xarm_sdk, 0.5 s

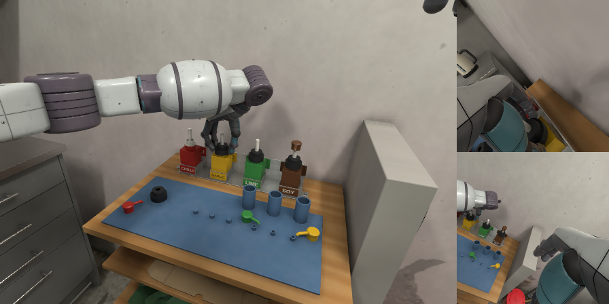R 520 -330 509, 0 0 -100, 100 0 0, 119, tips 21 -14 152, 30 130 154, 6 130 155. L 924 87 119, 0 1 -100, -9 -100 0, 44, tips 21 -22 153, 30 -88 155, 6 -87 155. Camera 255 -270 472, 80 40 -44, 46 -89 2
right.set_servo_cartesian([520.5, -330.0, 509.0, 180.0, -0.1, 90.0])
right.set_gripper_position(850)
right.move_thumb(21.3, -13.6, 151.9)
right.move_index(29.9, 129.6, 153.6)
right.move_middle(5.8, 130.3, 154.5)
left.set_servo_cartesian([923.7, 87.3, 118.5, -179.7, 0.3, -5.1])
left.set_gripper_position(317)
left.move_thumb(21.4, -22.4, 153.3)
left.move_index(29.8, -87.6, 154.8)
left.move_middle(5.6, -86.8, 154.7)

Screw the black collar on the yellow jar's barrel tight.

right.set_servo_cartesian([520.4, -330.2, 509.0, 180.0, -0.2, 90.0])
right.move_thumb(21.2, -13.5, 151.9)
right.move_index(30.0, 129.5, 153.6)
left.set_servo_cartesian([923.9, 86.4, 118.2, -180.2, 0.2, -23.3])
left.set_gripper_position(183)
left.move_thumb(23.3, -51.6, 147.2)
left.move_index(29.1, -69.3, 149.7)
left.move_middle(6.5, -77.9, 151.3)
